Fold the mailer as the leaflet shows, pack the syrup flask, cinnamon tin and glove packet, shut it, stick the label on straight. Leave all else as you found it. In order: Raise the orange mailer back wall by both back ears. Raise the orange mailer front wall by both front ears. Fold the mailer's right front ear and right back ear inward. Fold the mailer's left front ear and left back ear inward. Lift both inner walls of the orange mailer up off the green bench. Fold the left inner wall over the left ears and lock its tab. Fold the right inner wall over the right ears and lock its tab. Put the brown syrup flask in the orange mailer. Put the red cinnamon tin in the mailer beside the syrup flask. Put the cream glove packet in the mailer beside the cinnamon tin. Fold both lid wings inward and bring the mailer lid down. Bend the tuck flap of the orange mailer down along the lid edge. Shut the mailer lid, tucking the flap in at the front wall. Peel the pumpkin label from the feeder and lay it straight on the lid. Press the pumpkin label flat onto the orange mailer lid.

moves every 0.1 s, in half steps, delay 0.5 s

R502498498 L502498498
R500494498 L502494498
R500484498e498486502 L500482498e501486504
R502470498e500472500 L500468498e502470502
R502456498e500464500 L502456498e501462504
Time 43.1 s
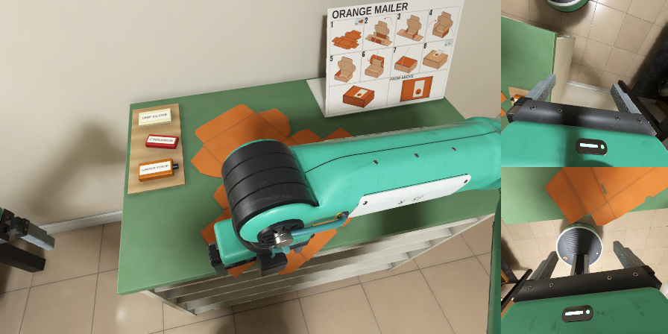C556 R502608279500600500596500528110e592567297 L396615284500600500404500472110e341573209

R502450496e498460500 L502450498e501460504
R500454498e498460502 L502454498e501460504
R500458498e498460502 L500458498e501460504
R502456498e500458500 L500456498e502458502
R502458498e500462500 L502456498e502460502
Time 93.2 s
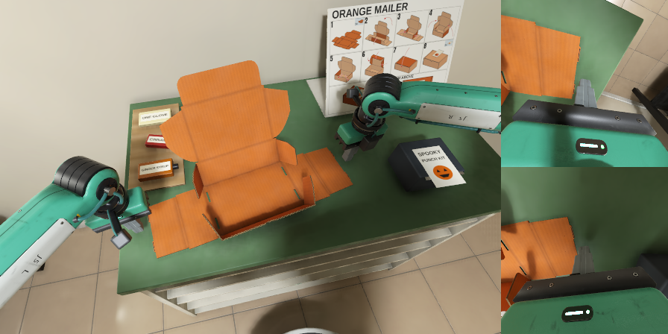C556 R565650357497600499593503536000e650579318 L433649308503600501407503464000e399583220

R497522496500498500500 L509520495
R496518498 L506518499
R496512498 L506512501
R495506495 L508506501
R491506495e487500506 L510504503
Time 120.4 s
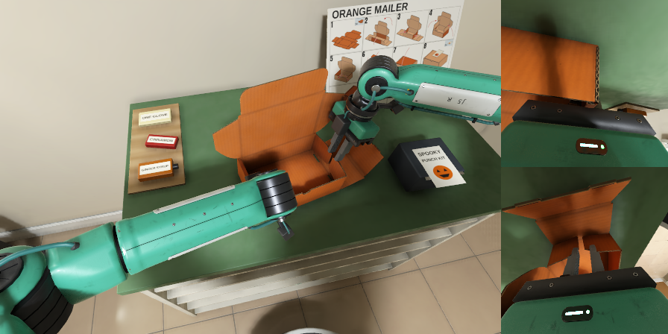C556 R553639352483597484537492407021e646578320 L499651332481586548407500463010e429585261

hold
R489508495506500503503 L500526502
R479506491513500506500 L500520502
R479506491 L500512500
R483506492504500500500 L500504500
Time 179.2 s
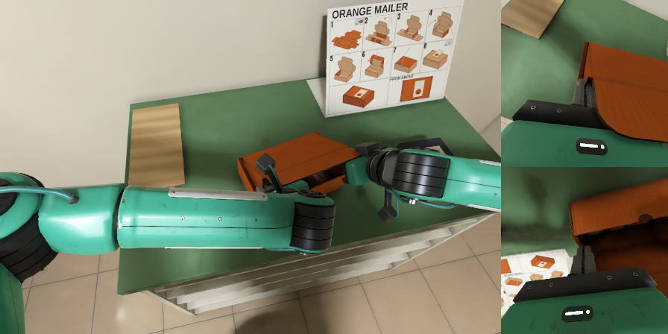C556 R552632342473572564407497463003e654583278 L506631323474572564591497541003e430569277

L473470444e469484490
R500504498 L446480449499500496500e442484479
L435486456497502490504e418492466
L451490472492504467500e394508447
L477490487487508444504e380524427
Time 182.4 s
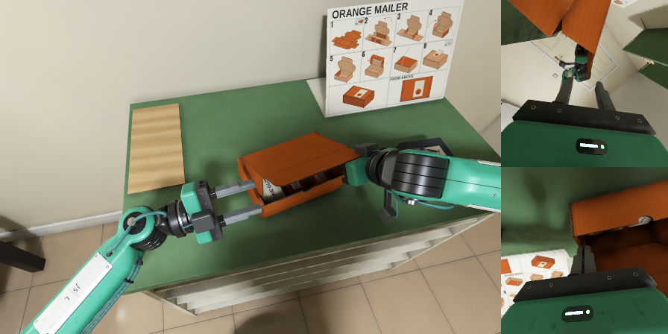C556 R552632342473572564407498463003e655583278 L502612310596490525477418553044e397627219

L544492516502500500492
L541494511
L531494508
L516498502
L504498499
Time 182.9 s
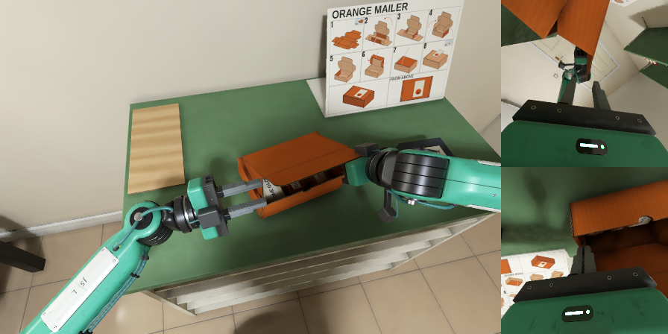C556 R552632342473572564407498463003e655583278 L506611312597490524479417552032e399626222

hold
L498498498500500500476
hold
hold
hold
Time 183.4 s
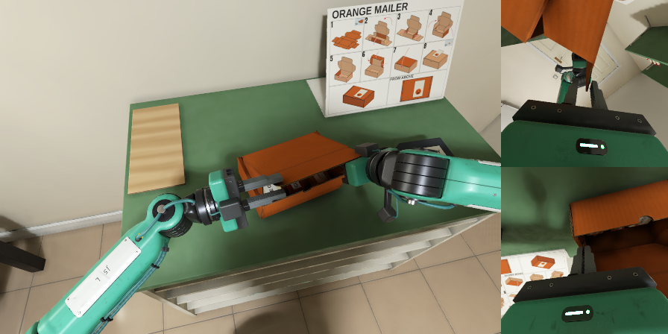C556 R552632342473572564407498463003e655583278 L515610314597490524478417552024e404627228

hold
hold
R500500498494502499520
hold
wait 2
R501490488
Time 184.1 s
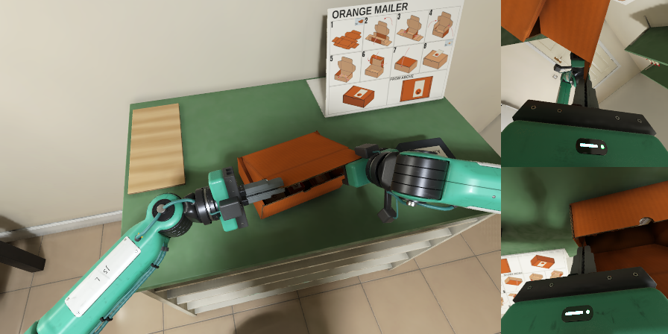C556 R552632343473571565407498463003e655584277 L515609314596490524478417552002e404627228

R508478471
R517470460498502500504
R529470459
R543476475
R560484501
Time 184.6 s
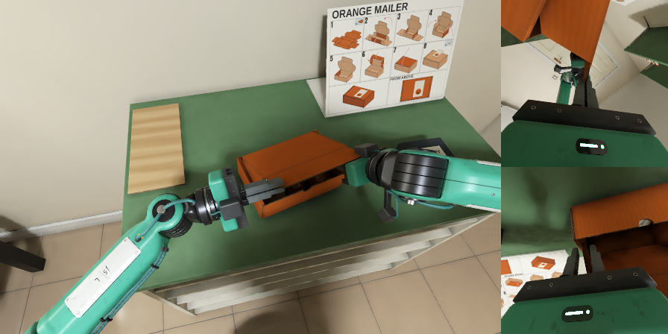C556 R553633342474573564407498463023e654583278 L515609315596490525478417552002e404627228

R565488516 L501510494510500503500
R558492517 L506528485527500511500
R536492523494500497507e509478491 L507548477544500518500
R506488533481500492500 L509566475556500523500
R480484550465500486514 L507564479555500525500
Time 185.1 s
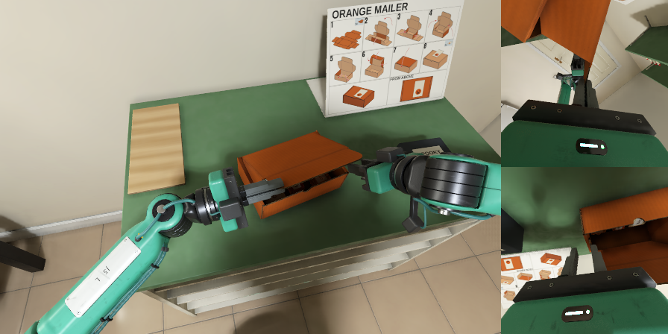C556 R561626335474573563407498464027e661578271 L515610314597490524479417552002e404627228

R463480568450500480500 L502548486548500520500
R449476570444498477511 L498510498
R433482556448496478500 L493462509490500497500
R416496540454498480508 L490430519471500488500
R404506526460498483500 L487424527467500486500
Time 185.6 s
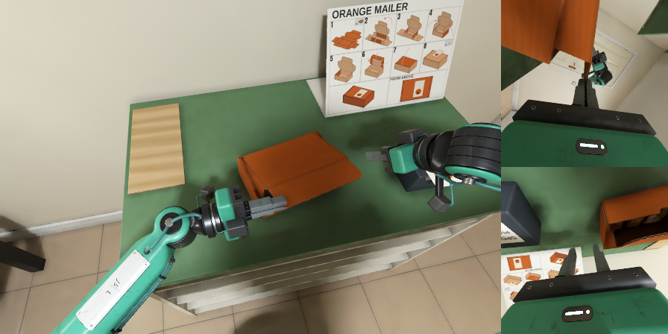C556 R571623343477580555407498464043e666572266 L517621309597496522492402518002e407632224

R397510521464498483509 L486430529469498486500
R397512521464500483500 L487444527475498489500
R400512510470500484504 L490464519483500492500
R404514490477500489500 L495482507
R425518475487500494500
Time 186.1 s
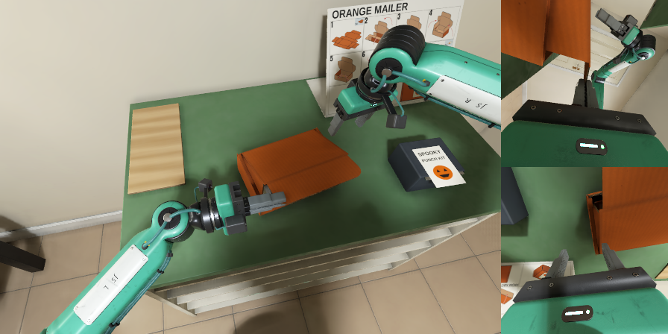C556 R553621359494599511407499463067e636573297 L516616312598497521493402518002e406630225

R454520466 L501496494504498500500
R482520470
R498516480
R503512488500500500500
hold
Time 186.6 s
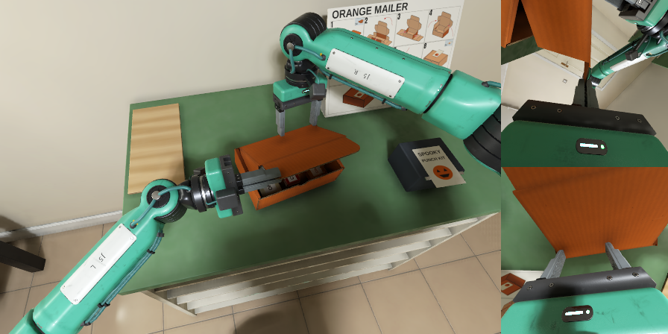C556 R526625361507598482407500462080e596573311 L513606318597493522486408536002e404624232

hold
L502506498525500509500
L502518496548498518500
L500528496563498526500
L498534500575496531500
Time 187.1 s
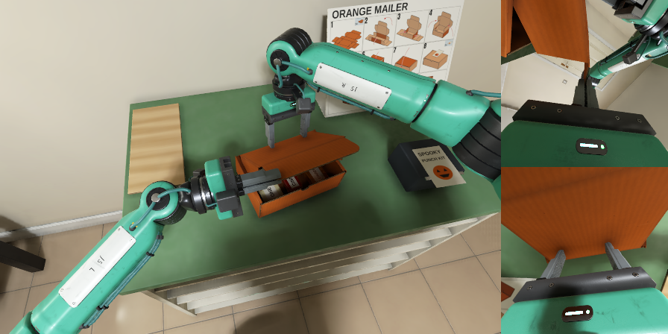C556 R522629356508598481407500462080e593576311 L513606317597494523486408536002e403624231

L497536506580496534500
L497534512582496536500
L494530517582496536500
L492528519578498534500
L492522519567498528500
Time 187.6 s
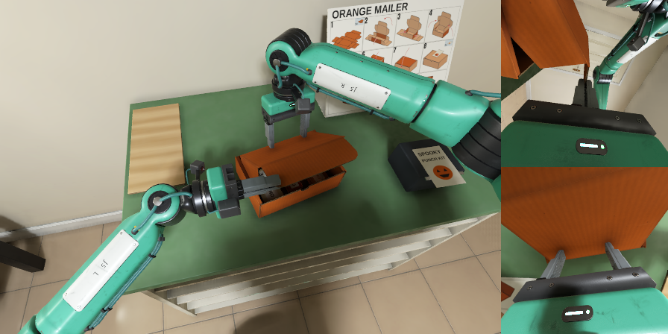C556 R522629356508598481407500462080e593576311 L513611316598499522499400500003e405626230

L494516517554498523500
L497508512533498514500
L500500502510498503500
L503492494483498492500
L505486489462498483510
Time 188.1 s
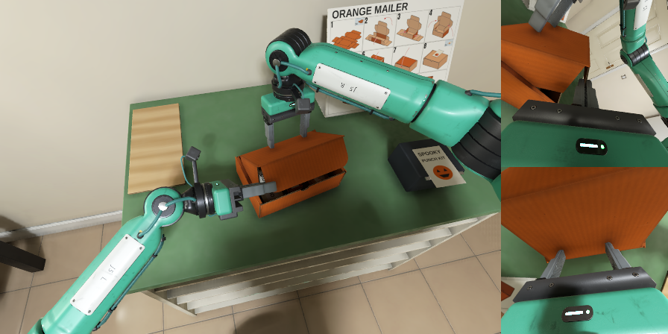C556 R522629356508598481408500462080e593576311 L511620320595512527528429435002e407629229

L508478483444498477505
L508474481435500472509
L506472483431500469500
L500470484433500470521
L476474481450498478500
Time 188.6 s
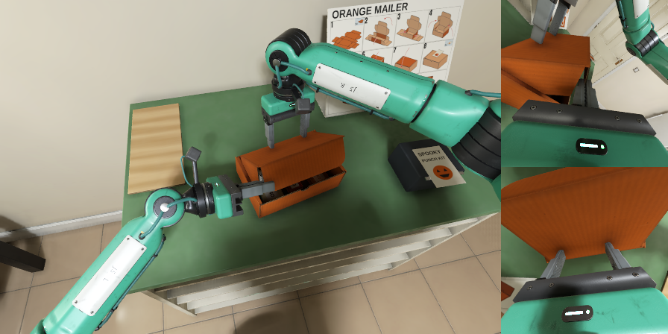C556 R522629356508598481408501462080e593576311 L511621321595513529531437429003e407629228

L452482480469500486505
L444490483485500494500
L452494484e481500473
L473496491e494504483
L492500497e502504496
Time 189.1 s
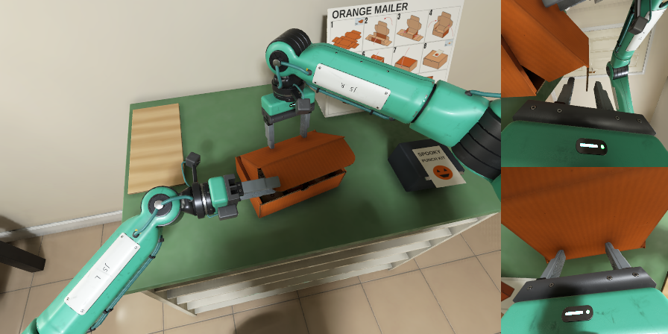C556 R522629356508598481408500462080e593576311 L511614317597504524509403479039e405627229

Le504502502
hold
L500496500502502502508
L499486506510510513500
L499476512521522527521
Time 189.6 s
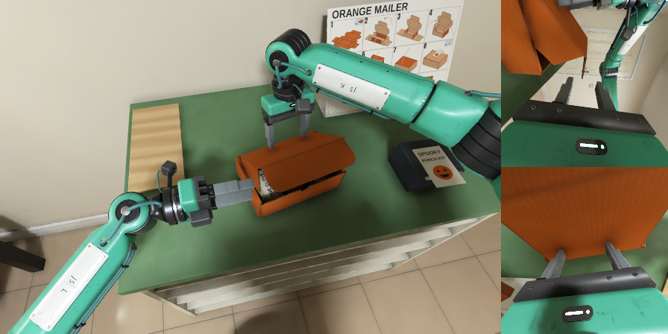C556 R522629356508598481408501462080e593576311 L500612313597502524505401489044e398626222

L497462522533536542500
L496456532543544558516
R497498506 L503464539548548564500
R492496515 L515478542547548562516
R487496527500498500500 L522488547547548562500
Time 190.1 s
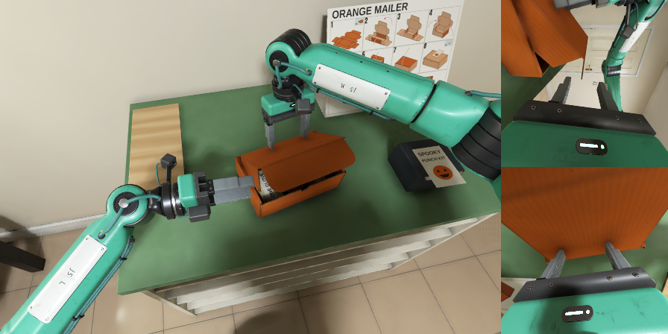C556 R522629356508598481408501462080e593576311 L500610314598508519511402483062e398624224

R484500534 L528494548545546560505
R484510534 L548500548535534547500
R486518529 L567506547522522531500
R494530515 L568510537512510516500
R500536504 L556508523
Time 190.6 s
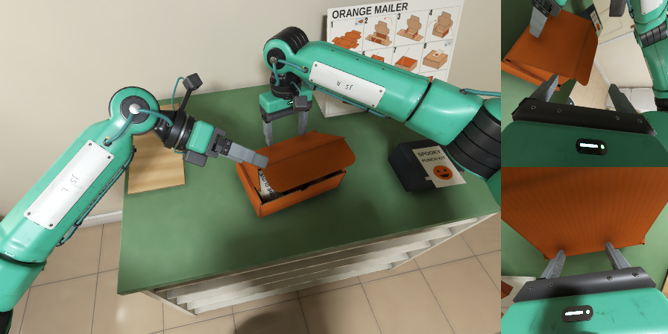C556 R521629359508598481408500462080e590575312 L501603325582557492539435435101e402599253

R500532496 L531504510
R499522492 L510500501500500498500
R499510494
L499498496
hold
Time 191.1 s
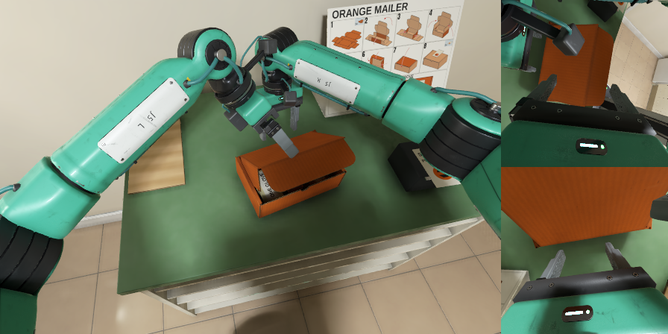C556 R517635366509598480408500461080e580575312 L516604337557582491537465414106e423580272

hold
hold
hold
R502498498
L498498498
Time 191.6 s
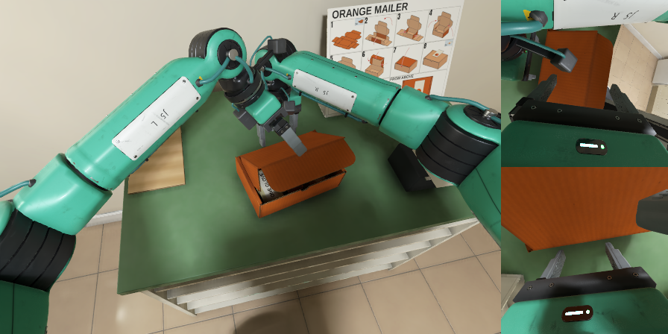C556 R517639366509598481408500461080e579578311 L519605338558581491536465414106e427580274

hold
L499498496
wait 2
R503500492 L507508493513500506500
R503502488 L514518488529500514500
R504502484 L520526482542500517500
R504500484 L523530481548500520487
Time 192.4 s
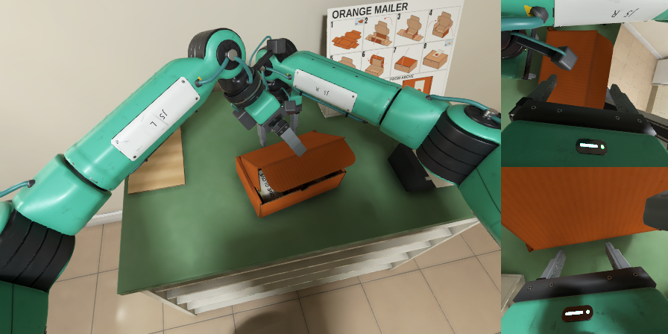C556 R518639366509598481408500461080e580578311 L519605338558581491536465414106e426580273

L514538486544500518500
L504542497538500517463
L497544506533500514500
L495542509531500514478
L495534509521500511500
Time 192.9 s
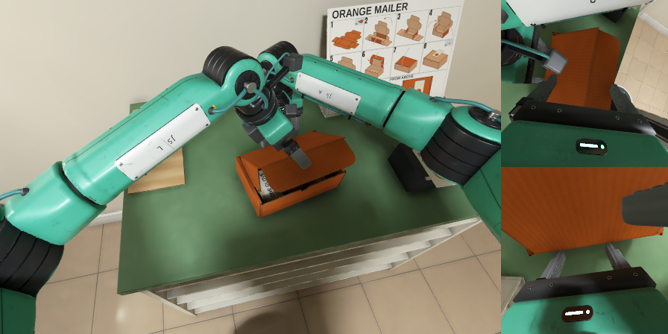C556 R518640364509598481408500461080e582579311 L522610335549586512539490408106e423580272

L495524507511500505500
L495514505
hold
hold
hold
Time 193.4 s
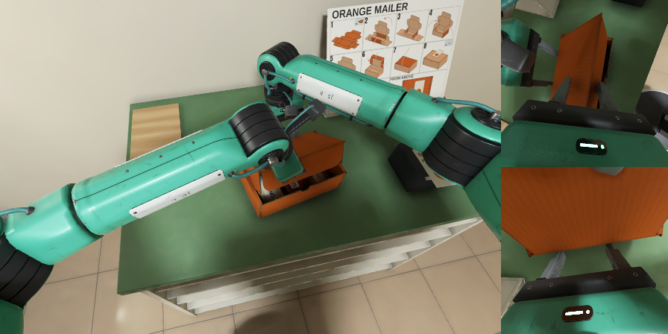C556 R518640364508598481408500461080e583579311 L523620335538584540537526411052e420582270

L496508500507498505500
L499516496515498508500
L501522492519500508500
L501524492521500509500
L501524492517498508500
L501520492509498505512
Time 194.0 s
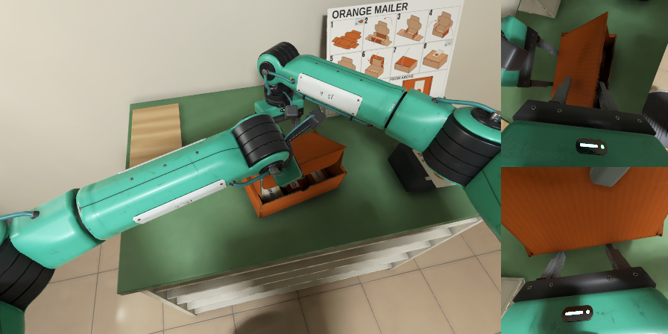C556 R518640364508598481408500461080e583579311 L523623336537583542537529412052e420584270

L503516488498500500500
L504512482485500494520
R502488500 L507514475473500489500
R507476509502498500500 L512526471467500488500
R526460521504492500500 L509532475473500491500
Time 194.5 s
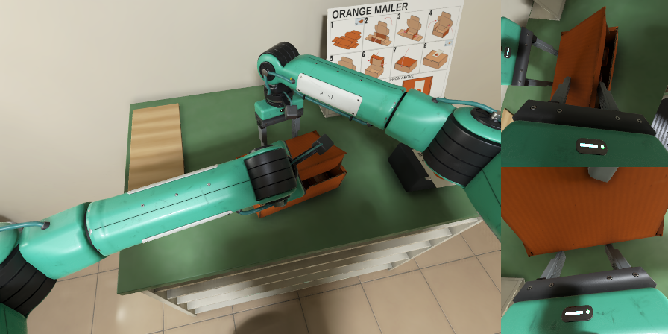C556 R518640364508598481408500461080e583579311 L524628334531577556535546418053e420587269

R549444528508486499495 L506534481481500494500
R577434532512480498500 L506538485486500496503
R598434524517472496494 L504540486
R605444495521466495500 L503536490494500503500
R605458463523464495495 L501532494
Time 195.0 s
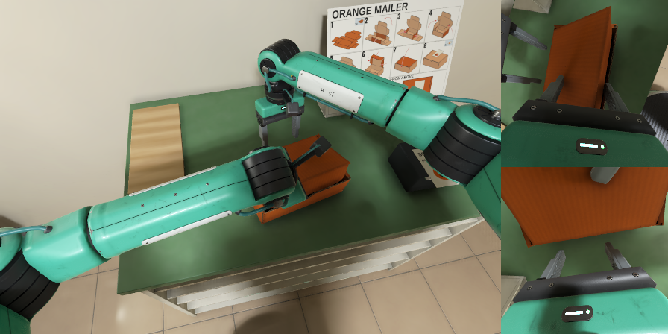C556 R519638365509598481408501461080e583578312 L525631329536582544537531413078e420589268

R601472434521462495500 L496516498
R595480413521460493495 L488496499
R595482401523460493500 L471476503496500501500
R593480399523462493494 L455460507492500499493
R591482398523460493500 L442454511488500497500
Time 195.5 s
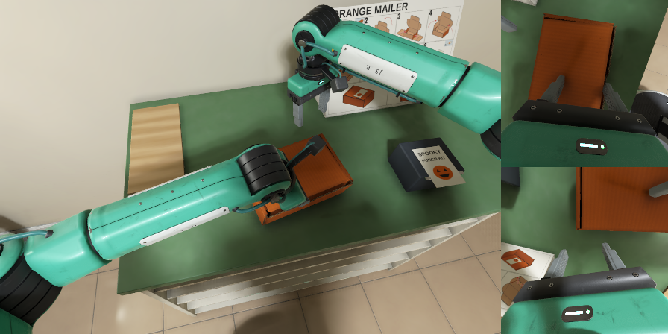C556 R540622370514599498419510442069e604569310 L527633327541583537538521410077e420591267

R596490405523458493495 L431460518487500494493
R605504418525458493500 L431466522485500492500
R611516431525456493495 L433468522485500492500
R617524438525454493500 L446472515489500495500
R616530444527452493495 L461480509492500497500
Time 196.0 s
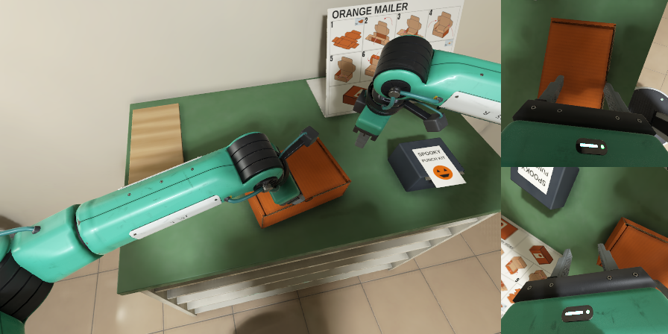C556 R568616347515595526447530421053e643565293 L522629327541585533538517409075e416588266

R607534451527456493500 L479490504494500499500
R593536463523462495496e524462354 L492496501498500500497
R562542488515474496500e510482423 L498500500500500500497
R531544508508484497500e502498484
R510536515
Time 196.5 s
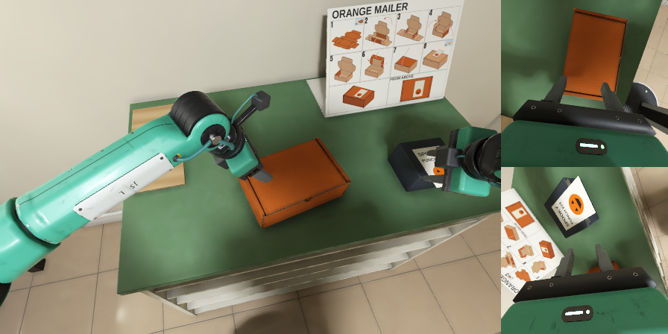C556 R597618326504585552485552416043e675561251 L504620333546586522539502408068e407584262

R501524512
R497510506
R496500500502500500500
R499498496
hold
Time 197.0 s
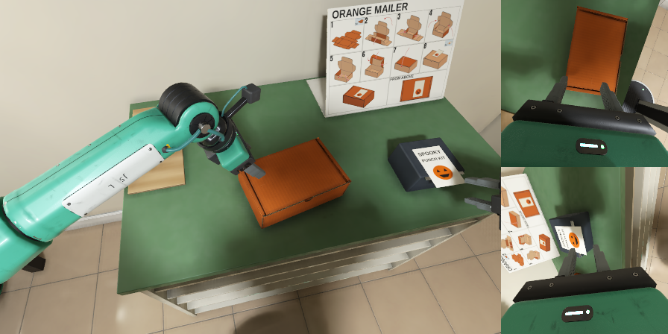C556 R618629320489574566512567427034e682553220 L502619334546587519539500408065e406583262

hold
hold
R498498500 L498498498
R496498500 L496498498
hold
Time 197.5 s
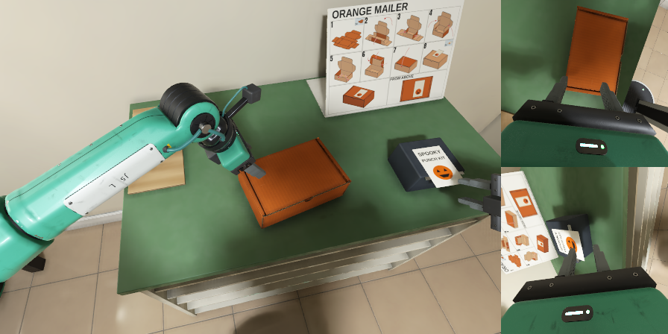C556 R618633322489574566512567427034e682554222 L502619334546587519539500408065e406583262

L498500498
hold
hold
R492506519
R483514538500500500496
R485514542
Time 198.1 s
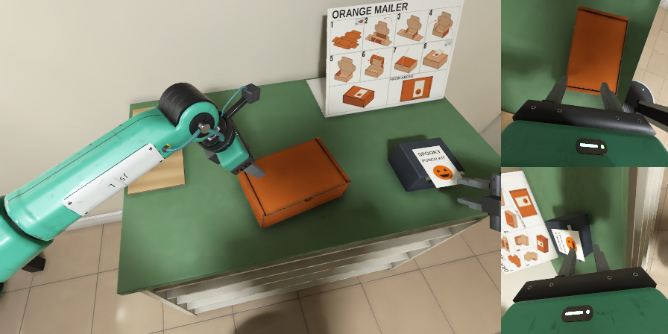C556 R618633322489574566512567427034e682555223 L501619334546587519539500408065e406583262

R490506535500500500481
R494490517
R497476506502500500492
R498478500
R499484496500500500494
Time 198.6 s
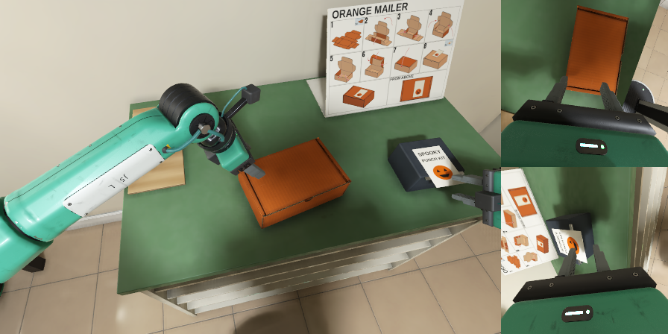C556 R616635326489574566512567427033e681556228 L502619334546587519539500408065e406583262

R500488496
R501496492
R499486496
R496476500
R497464506
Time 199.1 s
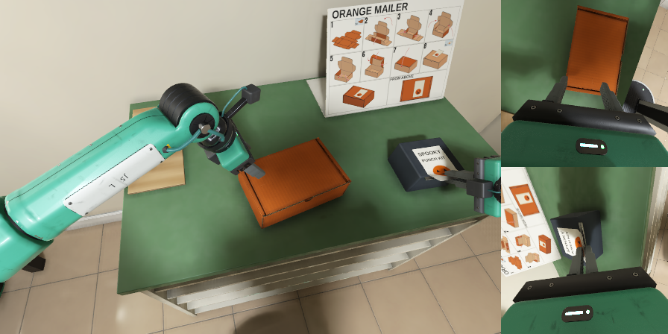C556 R615633331489574566512567427006e680557232 L502619334546587519539500408065e406583262

R496454514
R495448522
R493444525
R491440527
R483436526
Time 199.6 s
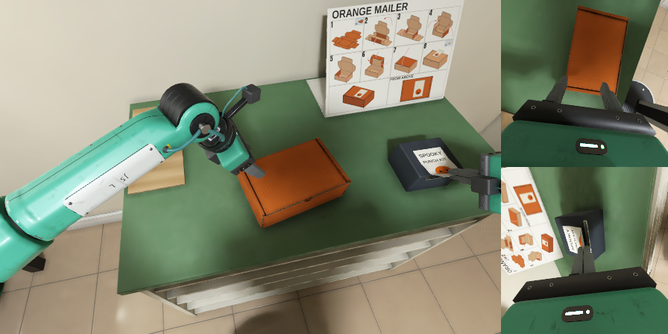C556 R615629331489574566512567427000e681557231 L502619334546587519539500408065e406583262

R456446517500496500500
R423462507500494500500
R395476499500492500500
R382484495500492500500
R378488495502492500500e459512602
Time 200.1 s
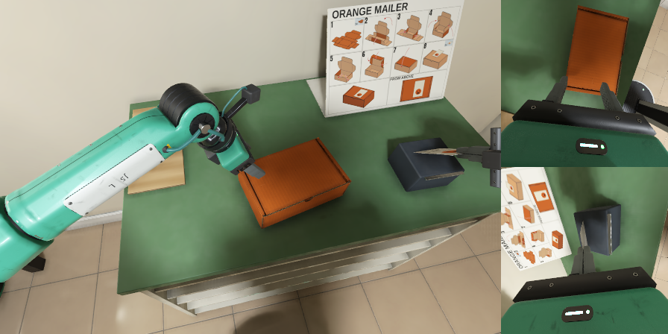C556 R614616338489574566512567427000e680557233 L502619334546587519539500408065e406583262

R376490495502490500500
R376494495500490500500
R378504495500490500500
R378510495500490500500e425516600
R378514495500490500500e416514596
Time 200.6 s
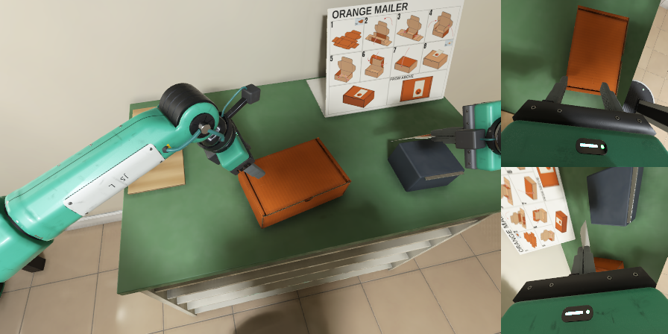C556 R592606340485574565516567427000e675561250 L502619334546587519539500408065e406583262

R378516495500490500500
R382516493500492500500
R404512494502494500500
R430508495502494500500
R464502496
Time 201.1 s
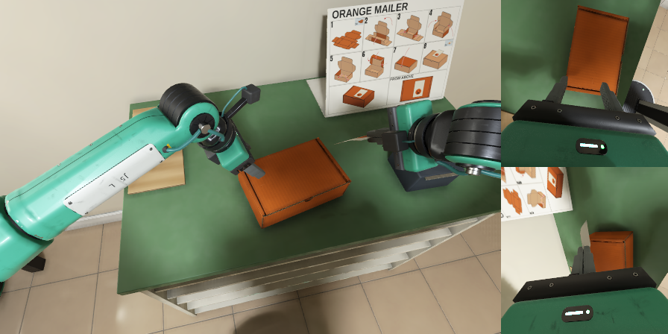C556 R558607340479574564523567429000e658564278 L502619334546587519539500408065e406583262

hold
hold
hold
hold
hold
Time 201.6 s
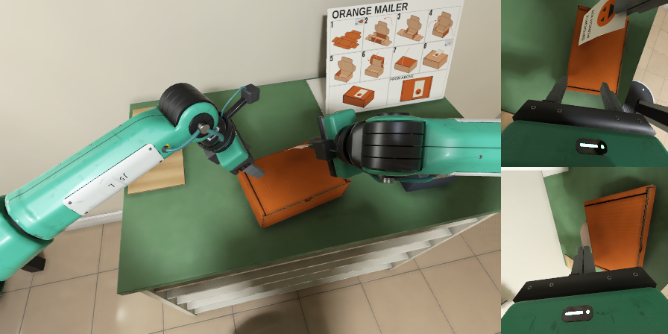C556 R530611339475574562528567431000e637569297 L501619334546587519539500408065e406583262

R500510496 L506502503502500498496
R501524492 L511506507502500498486
R504534484 L518512514502500498500
R507538477 L524516519504502497490
R510538471e505514493 L526518519504502497500
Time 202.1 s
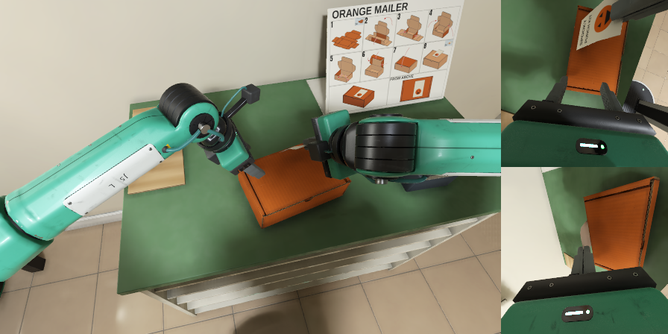C556 R529611339474574562528567432000e636570297 L501619334546587519539500408065e406583262

R510536471 L526516519504500497490
R507538475 L526516517504500497500
R507538479 L526516517504502497495
R504534486 L520514515
R501530492 L517510510502500498500
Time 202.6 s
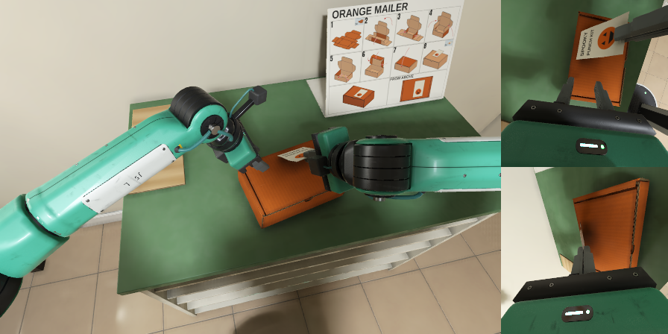C556 R530619335474574562528567432000e637573296 L506623338548585521538501408041e409585264

R500524496 L525506509
R500516498 L539506509
R500506498 L557510509
L565516510
L547524508
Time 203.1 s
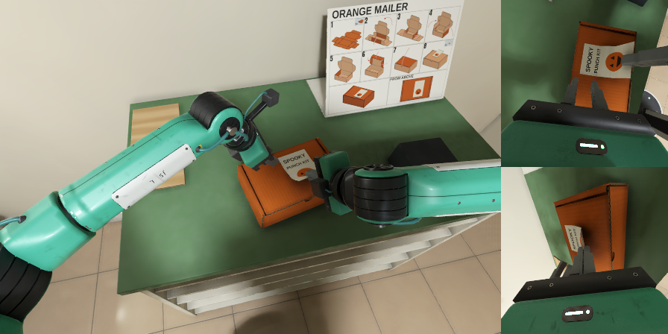C556 R532630330474574562528567432000e638578294 L513627343550583523537503407026e416588267

L524526503
R498500498 L506522499
L500516496
L499514496
hold
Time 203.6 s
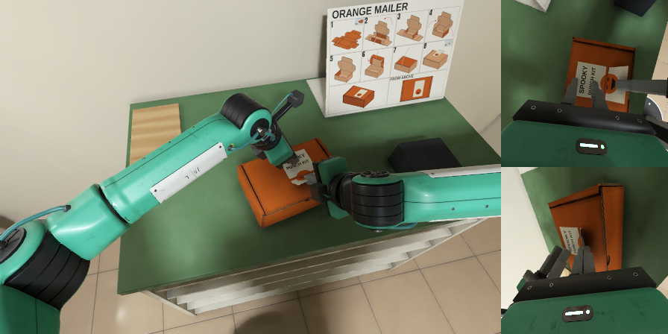C556 R533633330474574562528568432000e638580293 L527631346551583523537503407026e427590271

hold
R498500498498500500514
hold
hold
hold
R499492496
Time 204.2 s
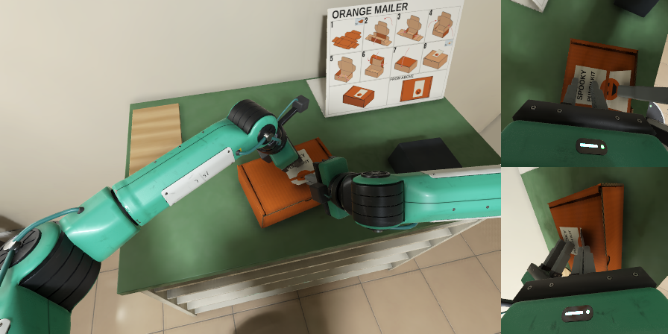C556 R533633330474574563528568432000e639580293 L529634347551582524538503407025e430592271

R501486490
R508476483
R517466478500500500503
R533458478500500500508
R556452485
